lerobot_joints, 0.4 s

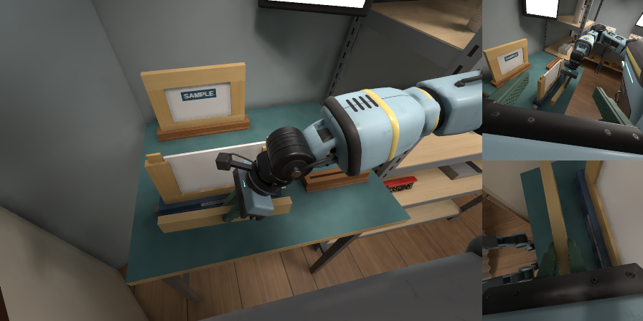R joints 123 36 -115 121 -93 36 -5, 407 -31 82, 2 54 -84, 100 -4 0, 18. L joints 8 70 53 127 -38 66 -37, 347 302 393, 33 -91 -25, -94 -34 -1, 110. Torso joints 413. Base. Head -12 49. Camera 187 -16 515, 64 -13 -76, -21 -98 0
{"right_j1.pos": 123.2, "right_j2.pos": 36.2, "right_j3.pos": -115.0, "right_j4.pos": 120.9, "right_j5.pos": -92.8, "right_j6.pos": 36.4, "right_j7.pos": -4.8, "right_grip.pos": 17, "left_j1.pos": 7.5, "left_j2.pos": 70.4, "left_j3.pos": 53.4, "left_j4.pos": 127.2, "left_j5.pos": -38.5, "left_j6.pos": 66.4, "left_j7.pos": -36.8, "left_grip.pos": 100, "t1.pos": 412.6, "forward.pos": 0.0, "left.pos": 0.0, "turn_left.pos": 0.0, "pan.pos": -11.9, "tilt.pos": 49.3}

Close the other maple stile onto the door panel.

{"right_j1.pos": 125.1, "right_j2.pos": 36.7, "right_j3.pos": -113.1, "right_j4.pos": 121.4, "right_j5.pos": -89.4, "right_j6.pos": 38.3, "right_j7.pos": -6.0, "right_grip.pos": 0, "left_j1.pos": 7.5, "left_j2.pos": 70.4, "left_j3.pos": 53.5, "left_j4.pos": 127.2, "left_j5.pos": -38.5, "left_j6.pos": 66.5, "left_j7.pos": -36.8, "left_grip.pos": 100, "t1.pos": 412.7, "forward.pos": 0.0, "left.pos": -0.1, "turn_left.pos": 0.0, "pan.pos": -11.9, "tilt.pos": 49.3}
